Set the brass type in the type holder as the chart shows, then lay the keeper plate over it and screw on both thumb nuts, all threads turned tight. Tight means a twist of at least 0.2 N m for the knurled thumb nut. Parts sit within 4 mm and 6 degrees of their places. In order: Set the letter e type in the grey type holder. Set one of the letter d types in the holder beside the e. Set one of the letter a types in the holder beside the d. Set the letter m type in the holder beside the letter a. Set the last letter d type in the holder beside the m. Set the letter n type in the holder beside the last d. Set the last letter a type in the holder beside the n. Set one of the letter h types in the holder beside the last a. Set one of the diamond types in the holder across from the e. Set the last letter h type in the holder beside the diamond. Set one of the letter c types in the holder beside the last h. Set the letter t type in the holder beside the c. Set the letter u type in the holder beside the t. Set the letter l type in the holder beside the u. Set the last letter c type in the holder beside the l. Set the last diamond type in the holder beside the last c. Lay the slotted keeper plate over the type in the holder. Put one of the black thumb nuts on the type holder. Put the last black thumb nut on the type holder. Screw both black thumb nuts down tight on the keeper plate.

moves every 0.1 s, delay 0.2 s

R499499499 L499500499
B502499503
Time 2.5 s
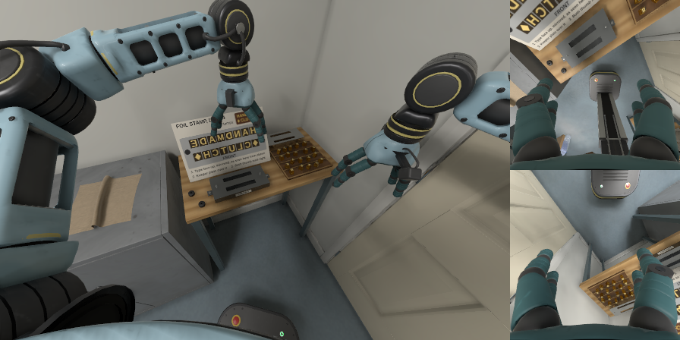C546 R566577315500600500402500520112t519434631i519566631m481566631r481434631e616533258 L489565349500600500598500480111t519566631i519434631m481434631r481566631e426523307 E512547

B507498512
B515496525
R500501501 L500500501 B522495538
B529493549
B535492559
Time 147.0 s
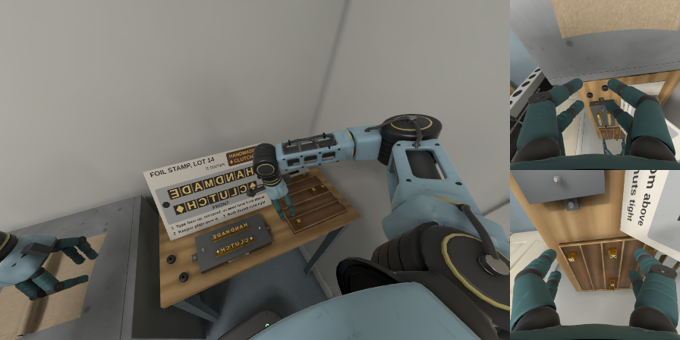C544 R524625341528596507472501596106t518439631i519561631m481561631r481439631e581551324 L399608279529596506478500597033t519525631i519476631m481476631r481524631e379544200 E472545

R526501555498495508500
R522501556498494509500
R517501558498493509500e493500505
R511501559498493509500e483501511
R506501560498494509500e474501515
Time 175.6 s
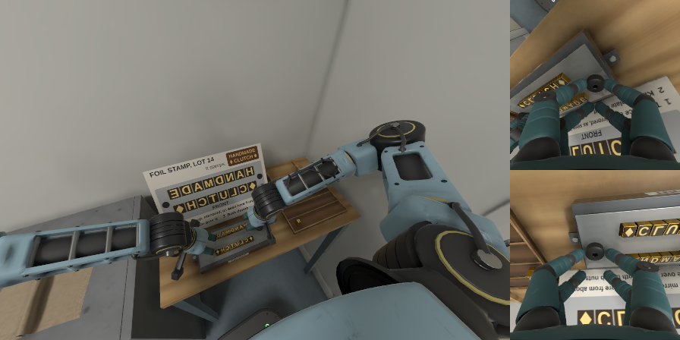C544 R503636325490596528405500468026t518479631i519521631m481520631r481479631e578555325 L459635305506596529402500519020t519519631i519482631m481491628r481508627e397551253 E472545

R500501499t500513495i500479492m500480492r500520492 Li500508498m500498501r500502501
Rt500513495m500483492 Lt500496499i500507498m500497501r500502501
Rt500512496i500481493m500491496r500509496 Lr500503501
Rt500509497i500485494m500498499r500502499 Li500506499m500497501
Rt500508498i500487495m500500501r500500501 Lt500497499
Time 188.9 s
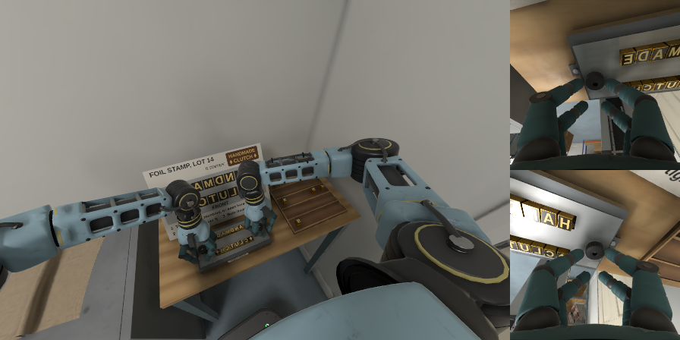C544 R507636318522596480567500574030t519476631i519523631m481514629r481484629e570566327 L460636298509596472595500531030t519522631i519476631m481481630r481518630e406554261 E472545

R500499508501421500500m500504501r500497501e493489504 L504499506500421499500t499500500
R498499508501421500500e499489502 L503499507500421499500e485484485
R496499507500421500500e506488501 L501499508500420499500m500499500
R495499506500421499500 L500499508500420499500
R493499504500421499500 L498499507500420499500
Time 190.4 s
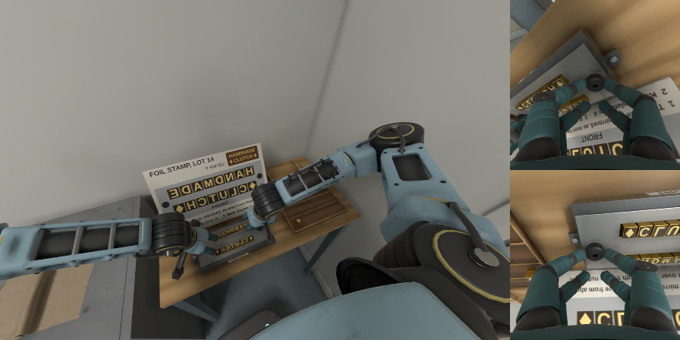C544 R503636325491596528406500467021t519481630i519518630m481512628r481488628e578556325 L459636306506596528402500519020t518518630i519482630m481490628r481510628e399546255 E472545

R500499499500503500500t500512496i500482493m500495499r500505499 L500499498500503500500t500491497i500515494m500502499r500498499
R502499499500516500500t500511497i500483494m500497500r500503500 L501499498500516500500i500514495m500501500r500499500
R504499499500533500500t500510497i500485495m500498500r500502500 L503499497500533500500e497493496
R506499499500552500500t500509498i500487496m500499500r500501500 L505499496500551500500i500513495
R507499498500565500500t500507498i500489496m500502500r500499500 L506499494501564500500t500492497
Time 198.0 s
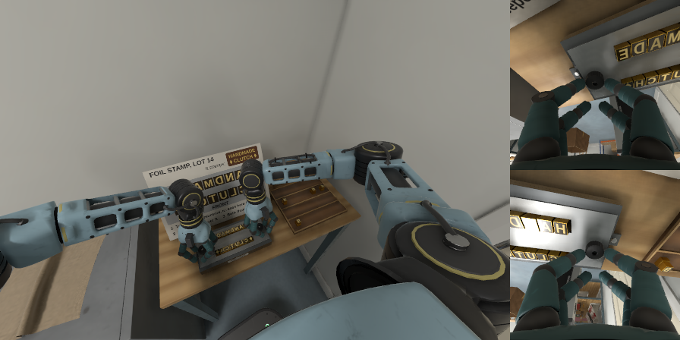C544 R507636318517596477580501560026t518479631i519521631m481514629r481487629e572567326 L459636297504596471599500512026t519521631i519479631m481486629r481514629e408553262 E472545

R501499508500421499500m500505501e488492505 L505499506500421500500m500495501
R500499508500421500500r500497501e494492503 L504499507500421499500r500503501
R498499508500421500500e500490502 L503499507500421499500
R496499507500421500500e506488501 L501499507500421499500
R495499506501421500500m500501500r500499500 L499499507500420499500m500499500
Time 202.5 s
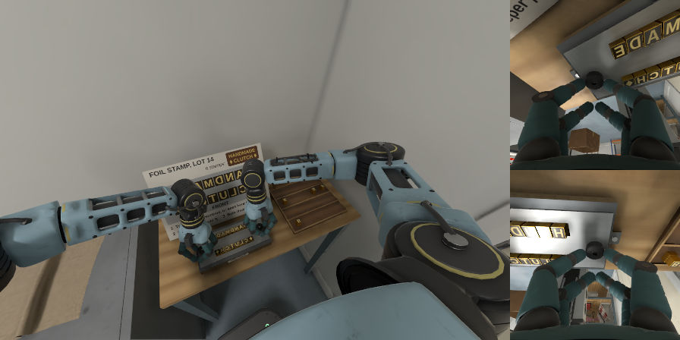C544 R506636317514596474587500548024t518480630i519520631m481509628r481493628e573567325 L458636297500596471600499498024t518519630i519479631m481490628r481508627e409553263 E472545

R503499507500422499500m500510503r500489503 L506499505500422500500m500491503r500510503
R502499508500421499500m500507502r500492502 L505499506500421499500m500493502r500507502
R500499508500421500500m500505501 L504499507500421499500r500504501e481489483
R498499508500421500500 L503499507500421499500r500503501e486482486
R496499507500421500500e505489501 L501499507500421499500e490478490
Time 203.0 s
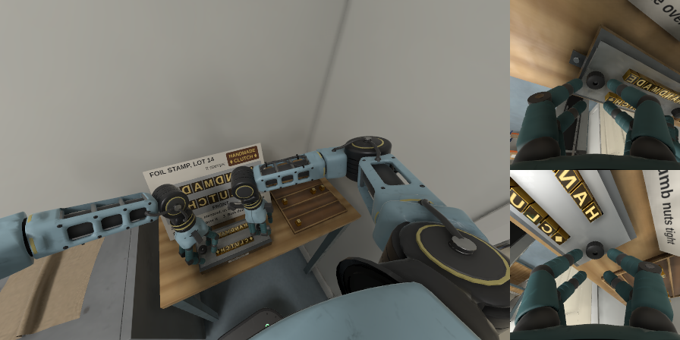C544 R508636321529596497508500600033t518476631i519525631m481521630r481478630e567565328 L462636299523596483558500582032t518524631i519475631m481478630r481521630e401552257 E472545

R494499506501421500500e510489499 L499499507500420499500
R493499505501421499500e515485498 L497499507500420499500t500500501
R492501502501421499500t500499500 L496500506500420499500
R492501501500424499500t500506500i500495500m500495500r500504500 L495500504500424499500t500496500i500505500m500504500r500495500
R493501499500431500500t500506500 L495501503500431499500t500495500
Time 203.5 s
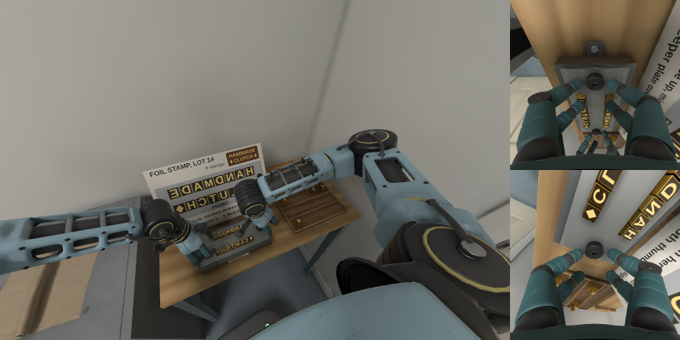C544 R506635325515596524416500554033t518476631i519525631m481524631r481476631e570561328 L462636304525596514454499589033t518524631i519475631m481476631r481524631e398544253 E472545

R494500499500447500500i500495500r500504500 L495500502501447499500t500495500i500505500r500495500e501512503
R496499498500468500500i500499500m500499500r500500501 L497500501501467499500t500499500i500501500r500499500
R498499499500485500500t500505498i500493498m500494498r500506498 Lt500494498i500508497m500508498r500491497
Rt500510496i500485495m500487495r500513495 Lt500488495i500518493m500517494r500482493
Rt500513495i500482493m500483493r500517493 Lt500484493i500524489m500522490r500477489
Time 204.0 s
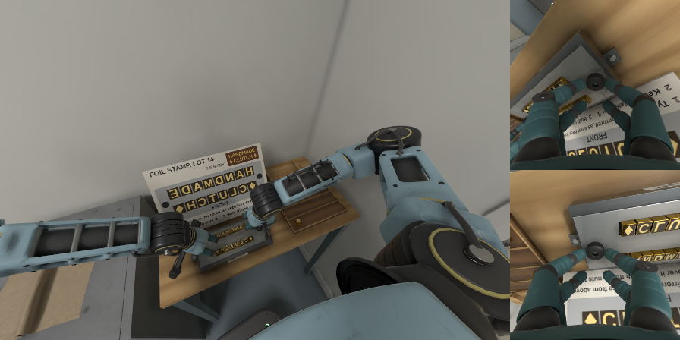C544 R503636325492596528404500471024t518481632i519521631m481520631r481480631e578558325 L459636305507596528403500524024t518520631i519480631m481480631r481519631e399544255 E472545

Ri500484494m500488496r500512496 Lt500486495i500521491m500515493r500485493
R500500499501503500500m500495499r500505499 L500499498500502500500t500488496i500519493m500506498r500494498
R501500499500516500500t500510498i500487496m500500501r500500501 L502500498500516500500t500489497i500517494m500504499r500496499
R503500499500533500500t500508498i500489497m500502501r500498501e485504506 L503500497500533500500t500490497i500516495m500503499r500497499
R505500499500552500500t500506498i500491497m500504501r500496501 L505500496500552500500t500491498i500514496m500502500r500498500
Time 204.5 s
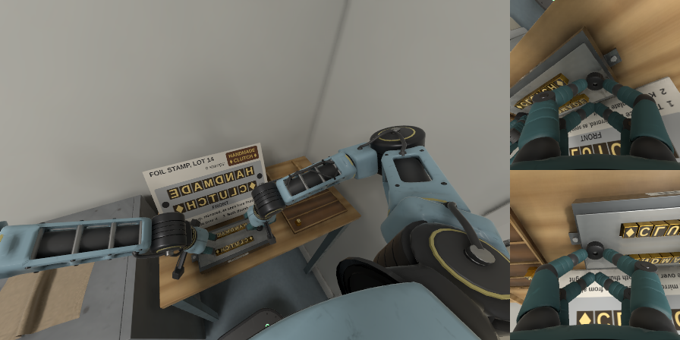C544 R503636325491596527406500467020t518483630i519518631m481506626r481493627e579557325 L459636306506596529402500519019t518518630i519482630m481493626r481505626e399545255 E472545

R507500498500565500500t500505498i500494498m500506502r500494502 L505500494500564500500t500492497i500511496m500500501r500500501
R507500496501572500500t500504499i500495499m500506502r500494502e474510508 L505500493501571500500t500493498i500510497m500498501r500502501
R507500495501575500500t500504499i500496499m500505502r500495502 L504500492501575500500t500494498i500507497m500497501r500503501
R506499493501576499500t500505499i500494499m500501501r500499501 L503499491501576499500t500495499i500506498m500495501r500505501
R505500492500576499500i500493498m500499500r500501500 L501499490500577499500t500496499i500505498
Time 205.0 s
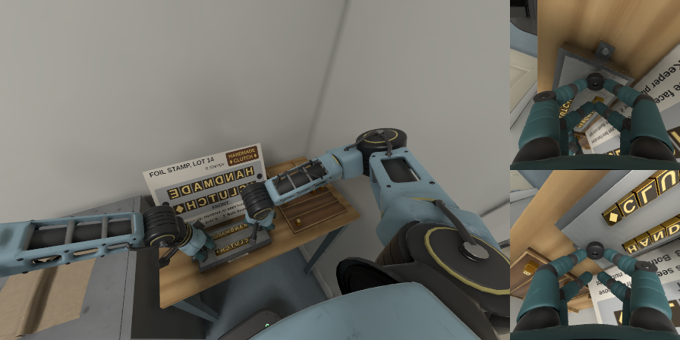C544 R506636325509596527405500532021t518482631i519519631m481512629r481487629e571561327 L461636304521596518434500575020t518519631i519482631m481492628r481507628e398544253 E472545

R504500491500576499500t500506498e491512500 L500500490500577499500t500495499i500506498
R502500491500576500500e496509499 L498500490500577499500t500494499i500509498m500501500r500499500
R500500490501576500500t501505498i500495498m500501500r500499500e502507498 L497500490500577499500t500492498i500511497m500504499r500496499
R499500490501576500500t501504499i500496499m500502501r500498501e507506497 L495500491500577499500t500491497
R497499491500576499500 L494500492500577499500t500492497i500509497m500502499r500498499
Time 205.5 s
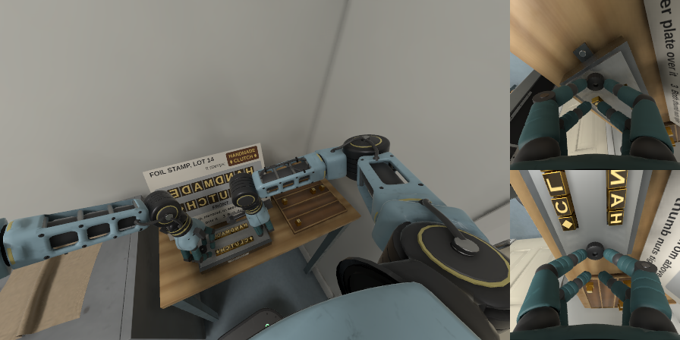C544 R508636322528596505480501598021t518482631i519519631m481513629r481487629e566565328 L462636300527596490532500595021t518519631i519482631m481487629r481511629e399551255 E472545

R496499492500575499500t500505499i500493498m500499500r500501500 L493500494500575500500t500494498i500507498m500498500r500502500
R495499493500570500500m500499499r500501499 L493500495500569500500t500495498i500505498m500496501r500504501
R495500494500560500500 L494500497500560500500t500495499
R496500496500541500500t500504499i500495499m500501500r500499500 L495500497500542500500t500494498i500508497m500500501r500500501
Rm500502501r500498501 Lt500492498i500512496m500505499r500495499
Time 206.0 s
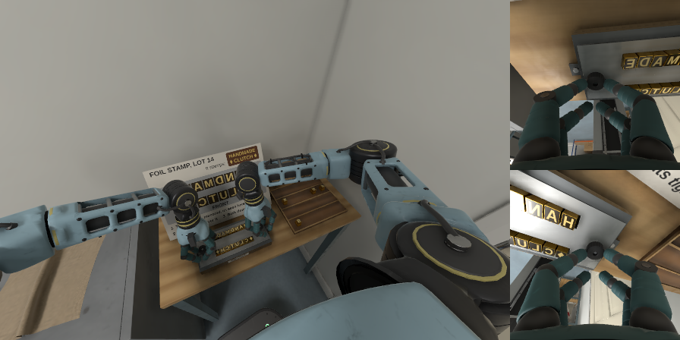C544 R507636318520596478574500567021t518482631i519519631m481513630r481486630e571567326 L459636298507596472598500522021t519519631i519482631m481489628r481510628e407554261 E472545

R499500498500509500500 L498500498t500492498i500514496m500506498r500494498
Rm500501500r500499500 Li500512496m500503498r500497498
Lt499494498i500510497m500499500r500501500
Lt499495499i500507498m500496502r500504502
R501499499500495500500t500502499i500498499 L500499498500495501500t500498499i500504499m500498501r500502501
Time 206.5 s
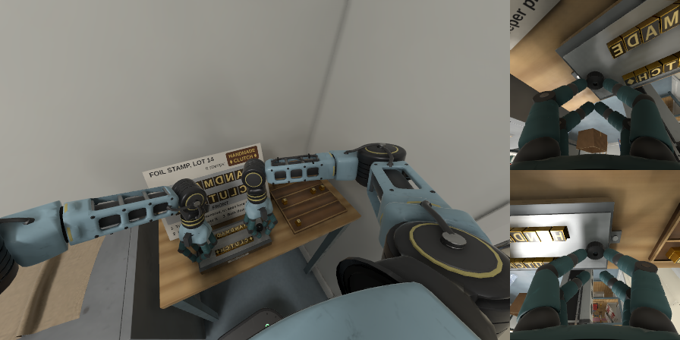C544 R506636317511596473593500537022t518482631i519520631m481514630r481485630e574568324 L458636297496596471599499485020t519518631i519482631m481492627r481507627e410553263 E472545

R502498499500486500500t500501500i500501500 L501498498500485501500t501500500i500501500m500501500r500499500
R503497500500469500500t500498500i500502500m500502500r500498500 L503498498500469501500t500502500i500498500m500500499r500500499e494498496
R504497502501450500500t500496500i500504500m500505500r500495500 L506498499501449500500t500504500i500496500m500498499r500502499
R505498504501434500500t500494500i500505500m500508501r500493501 L507499501501434500500t500506500i500494500m500491501r500510501
R504499506501425500500i500503500m500507501r500494501e480494508 L507500502500425500500t500504500i500496500m500489502r500512502
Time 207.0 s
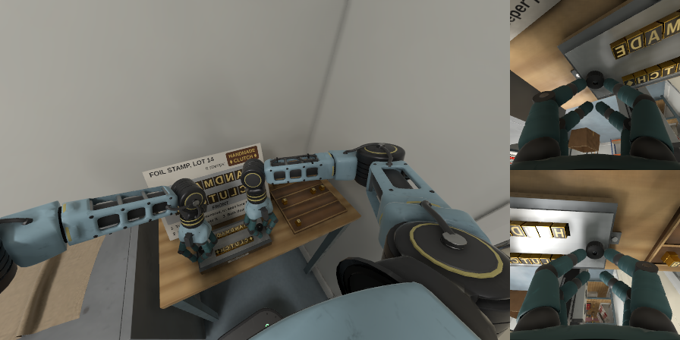C544 R506636318514596474587500549024t518481631i519520631m481515630r481484630e573568325 L458636297500595470600500498023t519520631i519480631m481490628r481508628e409553263 E472545

R503499507500422499500t500498500m500505501r500495501e483494507 L506499504500422500500m500490503r500511503e477495482
R501499508500421499500m500503501e487492506 L505499505500421499500m500493502r500508502e479491482
R500499508500421499500e493491504 L504498507500421499500
R498499508500421499500e499488503 L503499508500421499500m500497501r500503501
R496499507500421500500m500501500 L501499508500420499500
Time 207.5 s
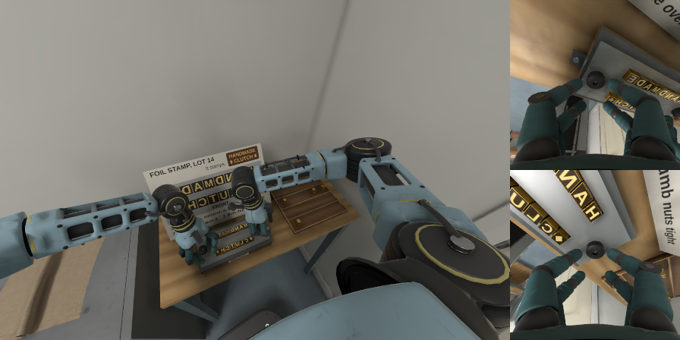C544 R508635321529596497508500600033t518475631i519524631m481523631r481477631e567566327 L462636299523596483557500582033t519525631i519475631m481479630r481521630e401552257 E472545

R495499506500421500500 L499499507500420499500
R493500504501421500500 L497499506500420499500r500501500
R492500503501421500500 L496500505500421499500
R492501501501424500500t500506500i500495500m500495500r500504500e524488493 L495501504500425499500t499495500i500505500m500506500r500495500
R493501499500431500500e524488492 L495501503501431499500e503508505
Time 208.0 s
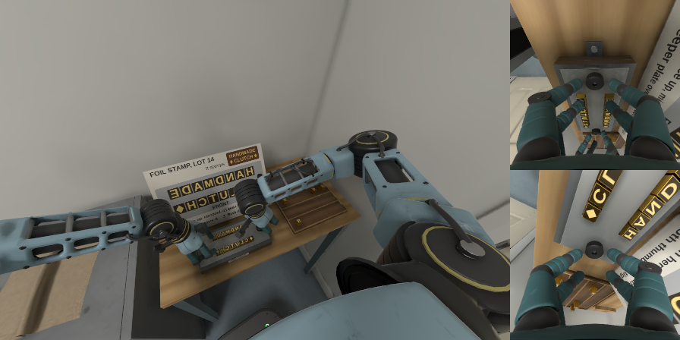C544 R507636325515596524416500554033t518475631i519524631m481524631r481476631e570562328 L462636304525596514454499589033t519525631i519475631m481476631r481524631e398544253 E472545

R494500498500447500500t500506500i500495500m500495500r500504500 L495500503501446499500t500495500i500505500m500506500r500495500e499517502
R496499498500468500500t500502500i500499500m500499500r500501500 L497499501501467499500i500503499m500504499r500497499e499516501
Rt500506498i500493498m500493498r500507498 Lt500492497i500512496m500512495r500488496
Rt500510496i500485495m500486495r500514495 Lt500487495i500519492m500519492r500481492
Rt500512495i500483493m500484494r500516494 L499500499500498500500i500519493r500483493
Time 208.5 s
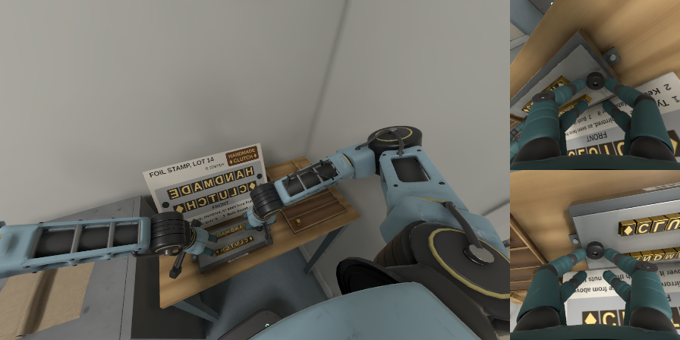C544 R503636325491596528404500471023t518481632i519520631m481520631r481480631e578558325 L459636306507596528403500523023t519520631i519480631m481482631r481519631e399545255 E472545

Rt500510496i500486495m500491496r500509497 Li500516495m500508497r500491497
Rt500506498i500492498m500502501r500498501 Lt500494498i500509497m500499501r500501501
R500501499500502500500t500504499i500495499m500505502r500495502 L500500499500502500500t500496499i500506498m500496502r500504502
R502502500500516500500t500503500r500496502 L501501499500516500500
R504502500500533500500t500503500i500497499r500497501 L503501498500533500500t500496500i500507498
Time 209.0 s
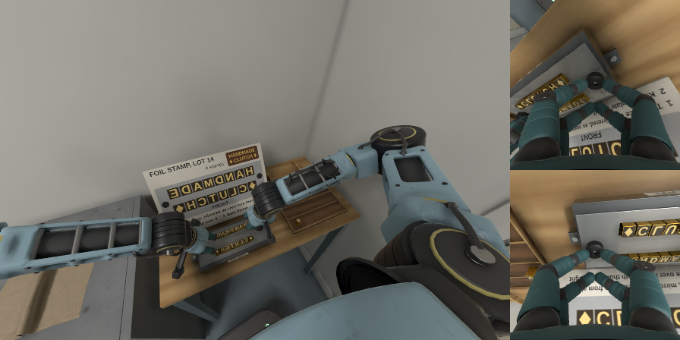C544 R503635325490596527406500467014t518485629i519515629m481507627r481492627e579557325 L459636306505596528402500518018t518517630i519483630m481494627r481507627e399546255 E472545

R506502499500552499500t500502500i500498500m500502501r500498501 L505501496500552500500
R507502498500565499500i500499500m500503501r500497501e473510509 L506500495500565500500e496497495
R507502497501573499500t500501500i500499500m500504501r500496501e472510509 L506500493501572499500
R508502495501576499500i500501500m500504501r500496501 L505501493501575499500
R507501494501577499500t501500500m500503501r500497501 L504501492501576498500t500497499i500505499m500499501r500501501
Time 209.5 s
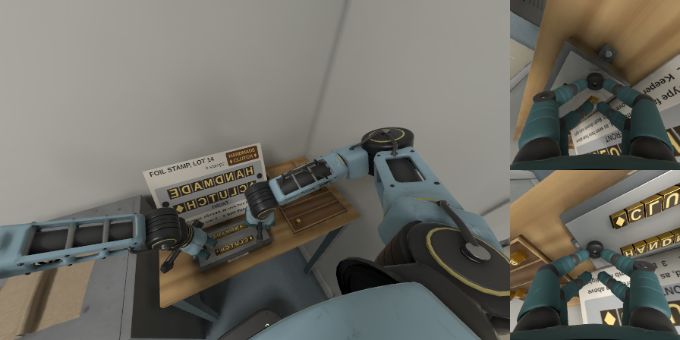C544 R505635326503596528401500512015t518484630i519516630m481512629r481487629e574560327 L460636305517596522420500560019t518518631i519482630m481491628r481510628e398545253 E472545

R506502492501577499500t501501500i500500501m500501501r500499501 L503501491500577499500i500504499m500497501r500503501
R504502491501577499500t501503500i500497500m500498500r500502500 L501501490500577499500t500498499i500503499m500497501r500503501
R503501491501577499500t500504499i500495499m500496499r500504499e496511499 L499501490499577499500m500497501r500503501
R501501490500577500500t500503499i500496499m500497499r500503499e501507498 L498501490499577499500i500504499m500499500r500501500
R499502490500578500500t500502500i500498500m500501500r500500499 L496500491499577499500t500495499i500507498m500503499r500497499
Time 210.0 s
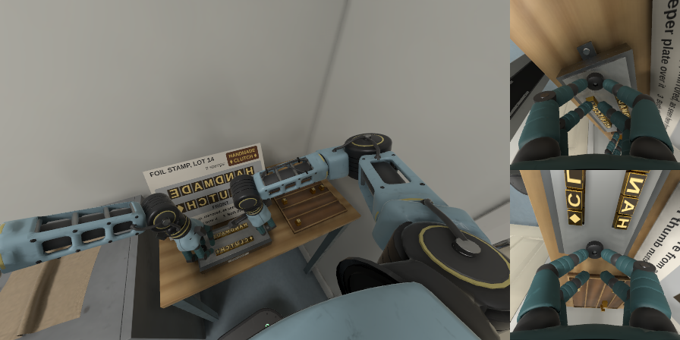C544 R508635323526596511459500591016t518484631i519516630m481515630r481484630e567565328 L462636302528596497511500599020t518518631i519482631m481489629r481512629e398550254 E472545

R497502491500578499500t501500500i500499500r500498501 L495500492499577499500
R496502491500576499500i500501500m500503501r500497501 L494501493499576499500
R496502492500570499500m500503501r500497501 L493501495499570500500
R496501494500561499500t500499500m500503501r500497501 L494501496499561500500
R497501495499542499500t500500501m500501500r500498500 L496501496499542500500
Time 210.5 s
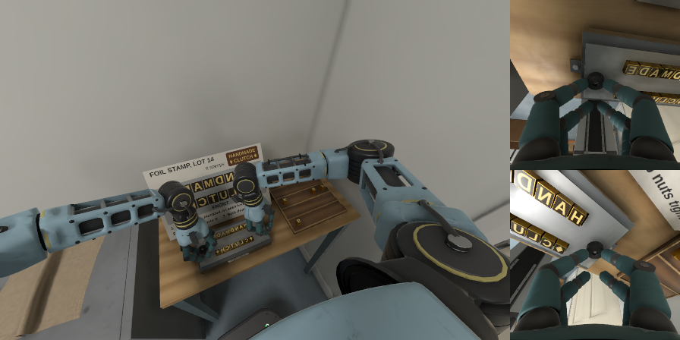C544 R507635319523596483559500581016t519484631i519516630m481515630r481485630e569567326 L460636298512596474592500540019t519518631i519483630m481490629r481511629e405554260 E472545

R498501497499524499500t500502500i500498500m500498500r500502500 L497501497
Rt500504499i500495499m500495499r500505499 Lt500497499i500506498m500499500r500501500
Ri500496499m500496499r500504499 Li500505499m500498501r500502501
Rt500502500i500498500m500499500r500501500 Lt500498500i500504499
Rt500501500i500499500m500502500r500498500 Lt500497500i500505499
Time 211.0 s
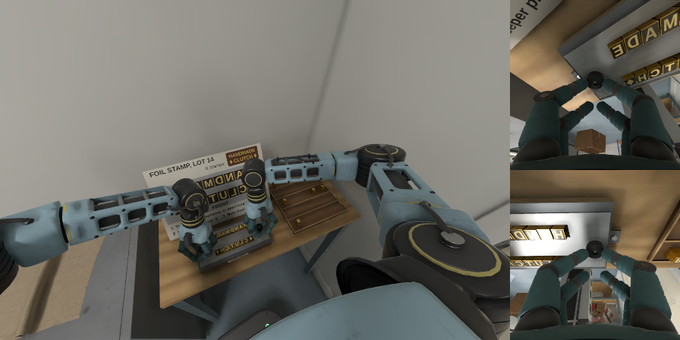C544 R506635318511596473593500538016t518484631i519516630m481515630r481485630e574569324 L458636298496596471599500486019t519518630i519483630m481490628r481510629e410554263 E472545

R501501499500495500500m500501500r500499500 L500500497500495500500t500498500i500503500m500500499r500500499
R502500499500486500500t500501500i500499500m500499500r500501500e494497503 L502499497500486500500t500500499i500501500
R503499500500469500500t500498500i500502500m500501500r500499500 L503499498500469500500t500502500i500498500m500498500r500502500e493498496
R504499502500450499500t500496500i500504500m500504500r500496500e483497507 L506499499500450500500t500504500i500496500m500496501r500504501
R505500503500434499500t500492500i500508500m500508501r500492501e479496508 L507499501500434500500t500506500i500494499m500491501r500509501
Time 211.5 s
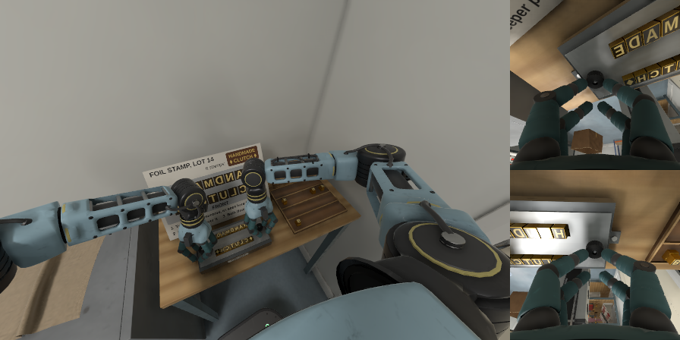C544 R506635318513596474590500545017t518484631i519517630m481514630r481486630e574568325 L458636298498596471600500494020t519519630i519482631m481489628r481512629e409554263 E472545

R504499505500425499500t500492500i500509501m500508501r500492501e481494507 L507499502500426500500t500506500i500495500m500490501r500509501
R503499506500422499500t500496500i500504501m500507501e484493506 L506500504499422499500t500502500m500491501r500508501
R502499507500421499500e489492505 L505499505500421499500m500494501r500505501e477497480
R500499508500421499500r500498500e494491504 L504499506500420499500e478494482
R498499508500421500500e500490502 L503499507500420499500m500498501r500502501e484489484
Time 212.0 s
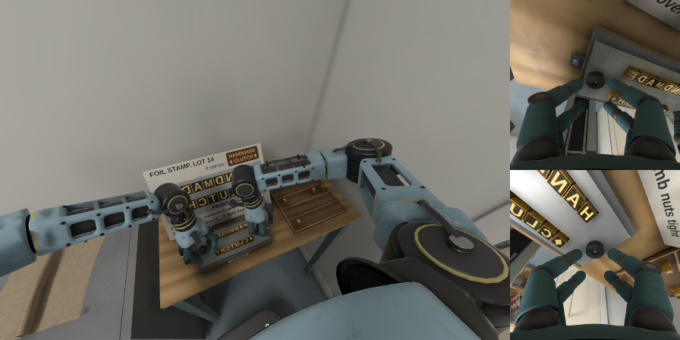C544 R508635320528596494519500598034t518475631i519525631m481522631r481477631e568567327 L461636299521596481566500575032t519525631i519476631m481478630r481522630e403552258 E472545

R496499507500421500500e506490500 L501499508500420499500
R495499506500421500500e513487499 L500499508500421499500
R493500504500421500500 L498499507500421499500
R492500503501421500500 L496500506500421499500
R492501501501424500500t500505500i500495500m500496500r500504500 L495500504500424498500t500496500i500504500m500505500r500495500
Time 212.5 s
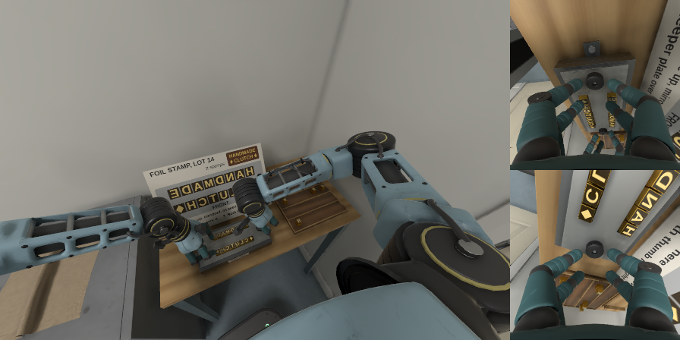C544 R507635325518596522422500562033t518475631i519524631m481524631r481476631e568563328 L462636303526596511464499593032t519524631i519476631m481476631r481524631e397546253 E472545

R493501499501431500500 L495500503501431499500
R494500498501447500500t500505500i500495500m500496500r500504500 L495500502501446499500t500496500i500504500m500505500r500495500e502511504
R496500498500468500500t500503500i500496500m500496500r500504500 L497500501501467500500t500496500i500504500m500504500r500496500
R498500499500485500500t500505498i500492497m500493498r500507498 Lt500496499i500507498m500508498r500492498
R499500499t500511496i500482493m500484494r500516494 Lt500489496i500518494m500518493r500482493
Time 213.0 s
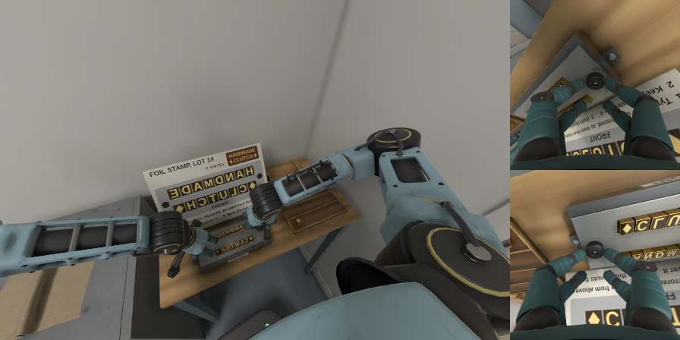C544 R503636325492596528403500474023t518481631i519520631m481520631r481480631e577559325 L459636305508596528404500527024t519520631i519480631m481481631r481519631e399544255 E472545

Rm500485494r500515494 Lt500487495i500520492m500519491r500480491
Rt500505499i500491497m500496499r500503499 Lt500491497i500515495m500510496r500490496
R500501499500502500500t500501500i500498500m500505502r500494502 L500500499500502500500t500496500i500509498m500499501r500500501
R502502500500514499500t501503500i500495499m500502502r500498502 L501502499500513500500t500499501i500503500m500497502r500503502
R503502500500528499500m500499501r500501501e486504506 L502503498500527500500t500498500i500504499m500499501r500500501
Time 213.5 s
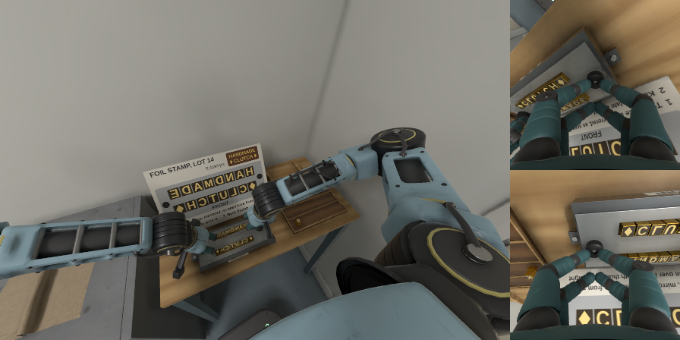C544 R503635326490596527406500466010t518486629i519512629m481508627r481492627e579558325 L459636306505596529402500518009t519513628i519488629m481494627r481506627e399546255 E472545

R505502500500543500500t500502500i500497500m500500501r500500501 L503503497500543499500t500499500i500502500m500497501r500503501
R506502499500554500500t500500501i500499500m500503501r500497501 L504503496500553499500t500500501i500500501m500496502r500504502
R507502498500560500500t500499501i500500501m500505502r500496502e477510507 L505503495500560499500t500501501i500499501m500495502r500505502
R507502497501563499500i500502501e477510507 L504503494501562499500t500502501i500498501m500496502r500505501
R507502496501563499500t501498500m500503501r500497501e479510505 L504503493501563499500i500497501m500496501r500504501
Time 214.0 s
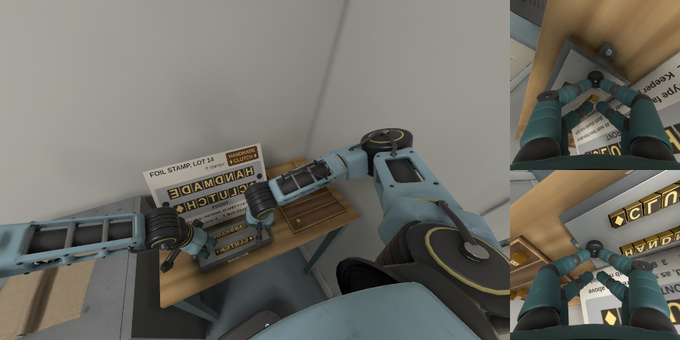C544 R504635326503596528401500512010t518486630i519512629m481511629r481489629e575560327 L461635305517596523420500560009t519514629i519488629m481489629r481510629e398545254 E472545

R506503495501563499500i500503501m500503500e483512503 L503503493501563499500t500502501
R505503494501558499500m500502500r500498500e487511502 L502503493500558499500i500497501r500502500
R504502494500551499500t500501501i500501502e491509501 L502503493500551499500t500502501i500497501m500498500r500502500
R503502496500535499500t500501501 L501503495500535499500i500498501m500501500r500499500
Rr500499501
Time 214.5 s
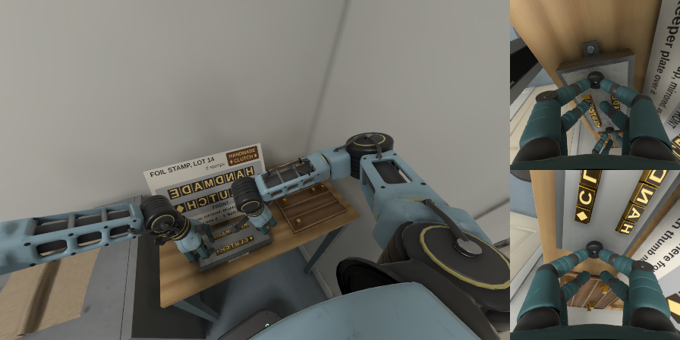C544 R507635324523596517442500581013t519484630i519513629m481515630r481485630e568563328 L462635303528596503490500600012t519514630i519486630m481485630r481515630e397548254 E472545

hold
Ri500502501
hold
Lr500501500
R502501500500497500500t500500499i500503501m500501501r500499500 L502501499499496499500t500503502i500498501m500499501
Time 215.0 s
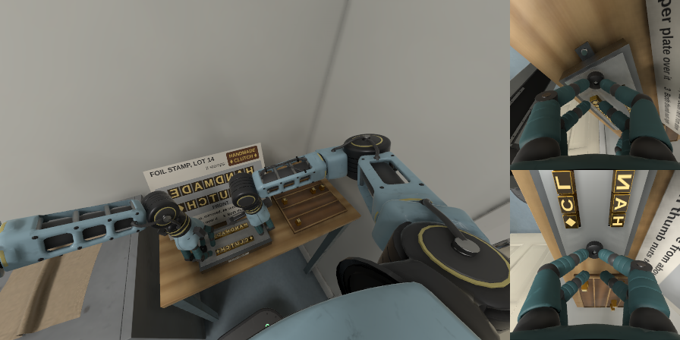C544 R508635323527596511461500592012t519484631i519512630m481515630r481484631e567564328 L462635302528596497513500599013t519514630i519485630m481486630r481514630e398550254 E472545

R501498501500489500500t500496500i500506501m500504501r500496500 L502497500499488499500t500506502i500495501m500495501r500505501
R500496502500474499500t500493500i500510502m500508501r500493500 L502496502500474499500t500509502i500492501m500491501r500509501
R498496503501457499500t500492500i500511501m500508500r500493500 L501496504500457499500t500508500i500492500m500491500r500509500
R496497503501444500500t500495500 L499497505500444500500t500505500r500507500
R494498502500437500500i500504500e514488498 L498498505500437499500
R494499502500434500500e517487496 L497499504500434499500
